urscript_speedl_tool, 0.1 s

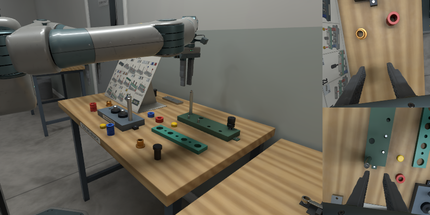R 118 212 962, -1 100 -1, -77 -1 -64, 33. L -408 265 1226, 0 100 0, -77 0 -64, 52. Base. Camera 399, 0 33 94, 100 0 0

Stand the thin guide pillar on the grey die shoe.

speedl(in_tool([0.012, -0.036, 0.001, 0.00, 0.00, 0.00]), a=5) # right
rq_move(190) # right
speedl(in_tool([0.000, 0.000, 0.000, 0.00, 0.00, 0.00]), a=5) # left
rq_move(152) # left
set_base([0.000, 0.000, 0.00])
